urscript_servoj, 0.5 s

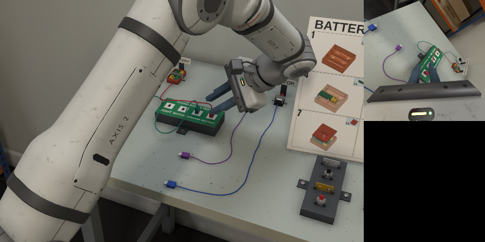R joints 44 43 88 44 75 -5, 553 -276 98, 27 66 -70, 79 26 56, 22. Torso joints 435. Camera -281 -212 680, 80 1 -60, 0 -100 -1
servoj([0.7757, 0.7580, 1.5352, 0.7594, 1.3096, -0.0852])
rq_move(204)
set_torso([0.435])

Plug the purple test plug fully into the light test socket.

servoj([0.7829, 0.6968, 1.6553, 0.7445, 1.2739, -0.9230])
